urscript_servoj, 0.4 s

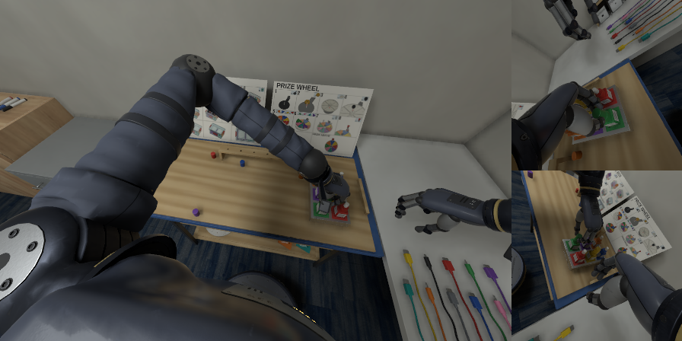R joints 107 83 -115 122 100 -47 -21, 429 -279 193, 0 0 -100, 58 82 0, 32, tips 15 23 125, 24 71 126, 7 70 125, -10 41 66, -22 39 59. L joints 98 13 -120 105 57 -31 49, 452 -89 113, 5 1 -100, -42 91 -1, 14, tips 15 -32 124, 23 -61 124, 5 -61 124, -10 -42 56, -22 -42 51. Torso joints 721. Base. Head 23 53. Camera 117 29 625, 56 24 -79, 39 -92 0
servoj([1.8743, 1.4402, -2.0108, 2.1260, 1.7513, -0.8196, -0.3735]) # right
rq_move(170) # right
set_thumb([0.015, 0.023, 0.125]) # right
set_index([0.024, 0.071, 0.126]) # right
set_middle([0.007, 0.070, 0.125]) # right
set_ring([-0.010, 0.041, 0.066]) # right
set_little([-0.022, 0.039, 0.059]) # right
servoj([1.7175, 0.2197, -2.0992, 1.8322, 0.9963, -0.5392, 0.8467]) # left
rq_move(219) # left
set_thumb([0.015, -0.032, 0.124]) # left
set_index([0.023, -0.061, 0.124]) # left
set_middle([0.005, -0.061, 0.124]) # left
set_ring([-0.010, -0.042, 0.056]) # left
set_little([-0.022, -0.042, 0.051]) # left
set_torso([0.721])
set_base([0.000, 0.000, 0.0000])
set_head([0.4004, 0.9176])

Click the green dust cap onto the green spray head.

servoj([1.8720, 1.4365, -2.0119, 2.1198, 1.7550, -0.8173, -0.3781]) # right
set_ring([-0.010, 0.041, 0.065]) # right
set_little([-0.021, 0.039, 0.059]) # right
servoj([1.6794, 0.2255, -2.0837, 1.8121, 1.0140, -0.5481, 0.7851]) # left
rq_move(255) # left
set_thumb([0.015, -0.051, 0.118]) # left
set_index([0.023, -0.054, 0.123]) # left
set_middle([0.005, -0.051, 0.120]) # left
set_ring([-0.010, -0.042, 0.057]) # left
set_little([-0.021, -0.041, 0.051]) # left
set_base([0.000, 0.000, 0.0002])
